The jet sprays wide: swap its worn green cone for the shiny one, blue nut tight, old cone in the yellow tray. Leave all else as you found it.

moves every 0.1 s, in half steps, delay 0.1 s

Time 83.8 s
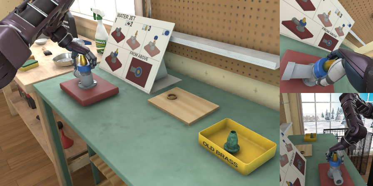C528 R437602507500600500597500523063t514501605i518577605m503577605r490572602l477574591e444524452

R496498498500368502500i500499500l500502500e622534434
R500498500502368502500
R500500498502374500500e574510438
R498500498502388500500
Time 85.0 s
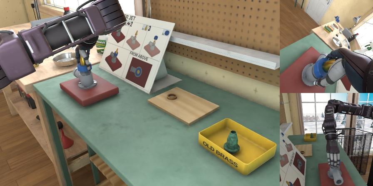C528 R437601507501600500434500575064t513501605i518577605m503578605r490578602l477579590e477540432

R494500501502392500500
R494498501502406500500t500508500i500494500m500495500r500495500l500496502
R496500498500430500500t500510500
R498498498500454498500t500504500i500495500m500495500r500495500l500496501e458502538
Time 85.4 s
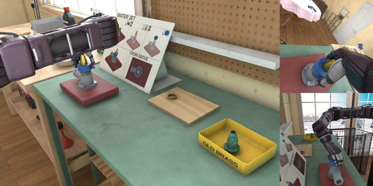C528 R437602507499600501401499517061t513502605i518576605m503577605r490577602l477578591e470551441

R498498498500476498500t499498500i500499500m500495500r500495500l500494500
Rt500502500i500498500m500499500r500494500l500494500
Rt500520499i500490500m500497500
Rt502535493i500483499m501493499
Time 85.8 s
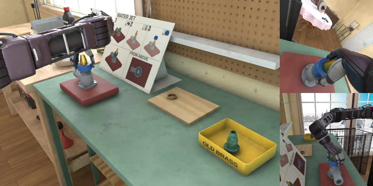C528 R436601507499600500400499496056t513504605i517573605m503572605r490570602l477570592e464552445

Rt503542488i500478497m501489498
Rt503540489i499477497
R496500500500512498500t503539488i499475496m501486497r500498500l500498500
R496500500500550498500t502536490i498477497m501487498
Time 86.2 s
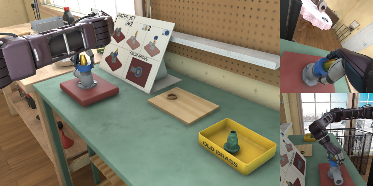C528 R437601507499600500400499496051t513509605i519573605m503573605r490568602l477569592e464552445

R496500500500590498500t502531493i498481498m500490499
R498500498502614500500t501524496i498485499m500492499e570452431
R496500500502616500500t500518497i499488499m500494499
R496500500500606502500t499513498i499490499m501495499r500498500
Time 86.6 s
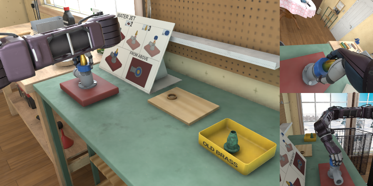C528 R437601507501600500410501544052t514508605i518573605m503572605r490566602l477567592e474548436

R496500500500592502500t499511499i499491500r500499500e489402489
R498500500500578502500t500516499i499489500m501494500r500499500
R498500498500568500500t502525496i499486499m500493499r500498500e453406515
R498500498498566500500t503534493i499481498m500490499r500496499e467448511
